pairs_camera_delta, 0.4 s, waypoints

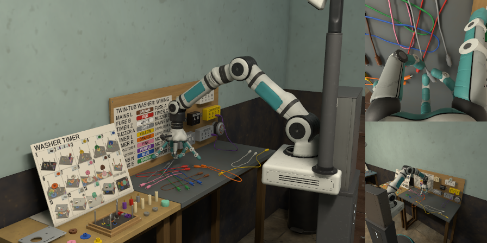R -28 180 2217, -1 99 16, 13 -15 98, 21, tips 0 -17 133, 109 -35 133, 12 15 134, -12 16 135, -112 -37 130. Base. Camera 721, 0 -97 -22

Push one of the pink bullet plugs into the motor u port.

position x=+17 y=-62 z=-11 rotation rx=+3.3 ry=-11.2 rz=-2.7 grip=-15 thumb thumb_x=+0 thumb_y=+0 thumb_z=+0 index index_x=+3 index_y=-1 index_z=-3 middle middle_x=-7 middle_y=-1 middle_z=-3 ring ring_x=+6 ring_y=-3 ring_z=-4 little little_x=+0 little_y=+0 little_z=+0 | base forward=+0 left=+0 turn_left=+0.0
